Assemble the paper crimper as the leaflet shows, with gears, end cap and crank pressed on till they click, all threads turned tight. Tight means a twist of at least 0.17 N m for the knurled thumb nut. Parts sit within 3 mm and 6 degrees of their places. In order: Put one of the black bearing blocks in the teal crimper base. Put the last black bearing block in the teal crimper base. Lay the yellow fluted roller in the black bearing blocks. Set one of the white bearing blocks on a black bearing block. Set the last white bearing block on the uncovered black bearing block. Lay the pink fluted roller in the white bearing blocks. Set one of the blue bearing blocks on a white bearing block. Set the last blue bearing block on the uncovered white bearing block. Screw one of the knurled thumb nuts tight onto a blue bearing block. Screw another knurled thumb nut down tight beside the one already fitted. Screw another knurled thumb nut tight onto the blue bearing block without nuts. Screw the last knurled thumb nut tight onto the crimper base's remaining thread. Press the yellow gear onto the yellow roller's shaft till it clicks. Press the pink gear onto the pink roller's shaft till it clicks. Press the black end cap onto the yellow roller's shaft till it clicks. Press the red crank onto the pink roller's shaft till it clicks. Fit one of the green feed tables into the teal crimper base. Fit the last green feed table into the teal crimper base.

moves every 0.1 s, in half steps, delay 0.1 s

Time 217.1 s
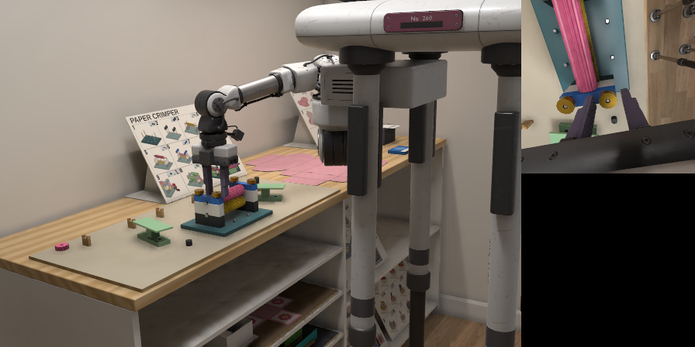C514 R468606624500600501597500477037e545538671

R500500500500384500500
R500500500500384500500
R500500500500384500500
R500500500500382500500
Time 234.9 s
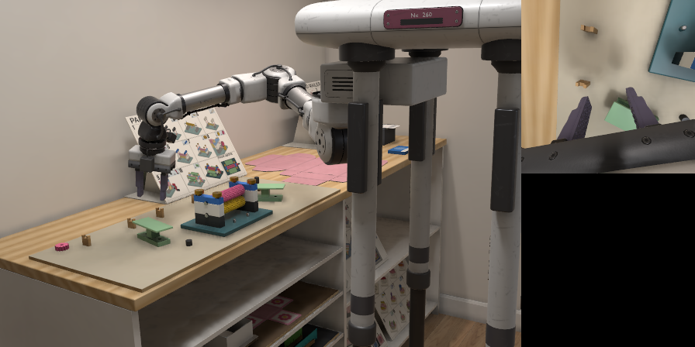C514 R420608630488597521598515485052e500539659

R410512451535488493500
R410514451534488490500
R410514451534488490500
R410514451535488493500
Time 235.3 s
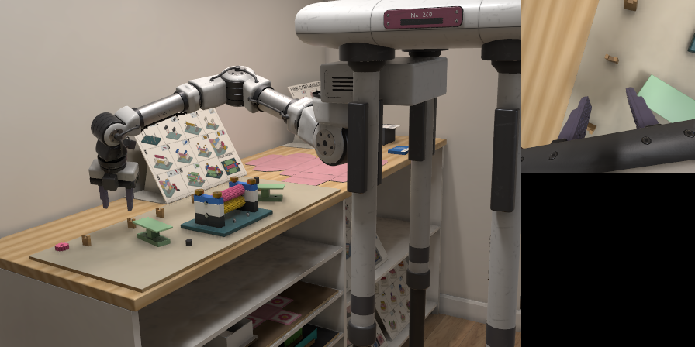C514 R400611619492589544599510497052e476541638

R410512451535486493500
R408512449535486493500
R413514453532488493500
R437524465525492496500
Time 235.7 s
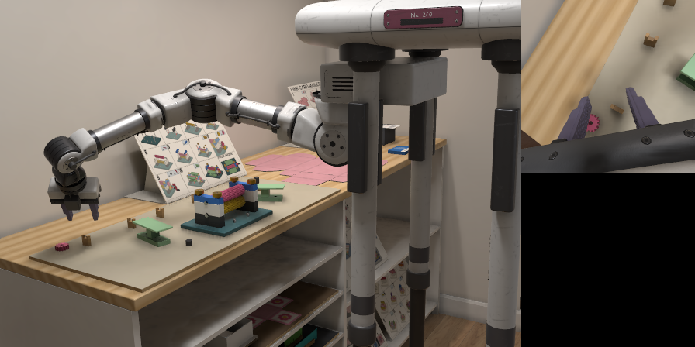C514 R380613608492576564600504508052e459549611

R462530481517494497500
R483522493
R496510499
hold
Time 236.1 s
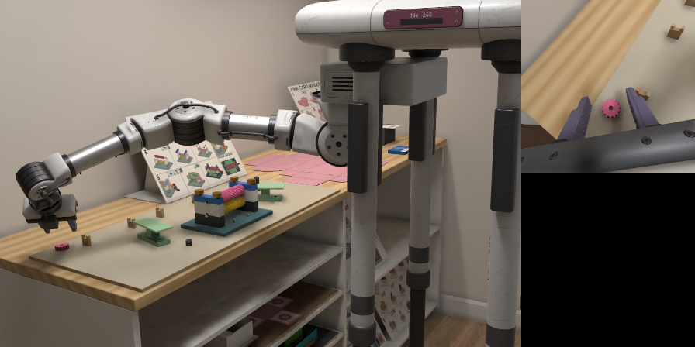C514 R373617604491570571599501512052e456555601

R500502503
hold
hold
R499502502
hold
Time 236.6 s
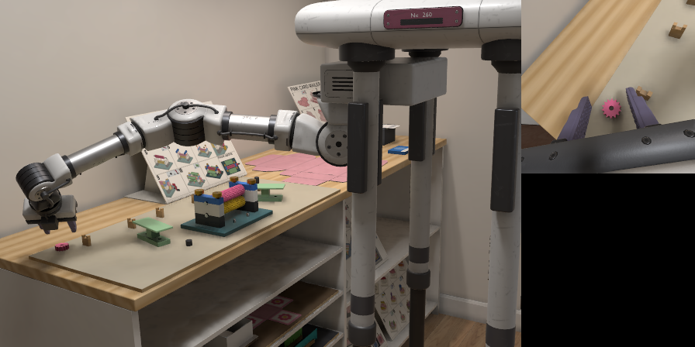C514 R373617604491570571599501512052e456555602

hold
hold
R500522500
R499542502
